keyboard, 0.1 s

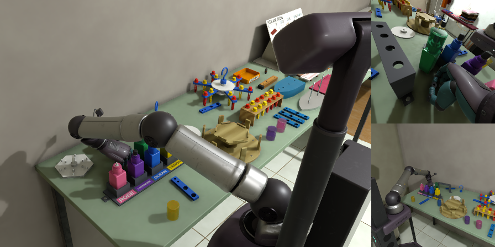R -186 871 1018, 4 95 31, 99 0 -14, 4, tips 18 33 107, 18 59 108, 6 44 64, -10 42 58, -22 41 52. Base. Camera 880, 3 56 83, 100 -5 0

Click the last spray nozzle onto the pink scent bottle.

> r9 x3
